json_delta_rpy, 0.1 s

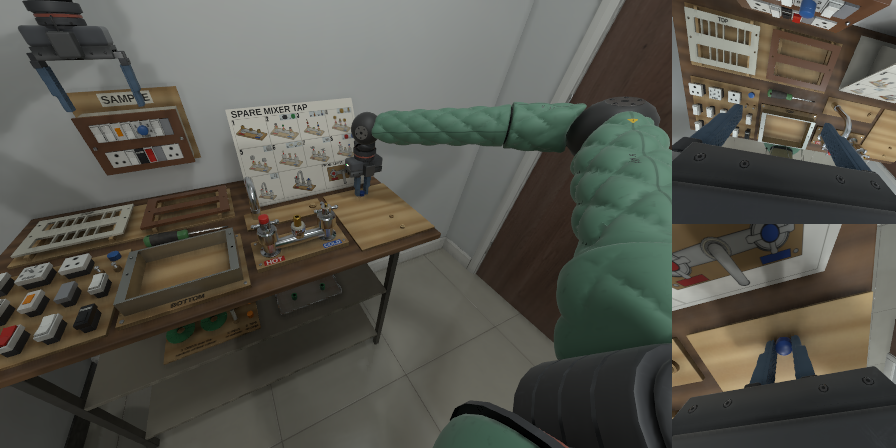R 770 -398 862, 0 0 -100, 1 -100 0, 21. L 827 185 1176, 0 0 -100, 0 -100 0, 110. Base. Head -23 38. Camera 142 -36 1293, 72 -31 -62, -39 -92 0

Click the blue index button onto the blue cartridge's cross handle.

{"right": {"position": {"x": -2.0, "y": 2.9, "z": 7.0}, "grip": 0.00}}
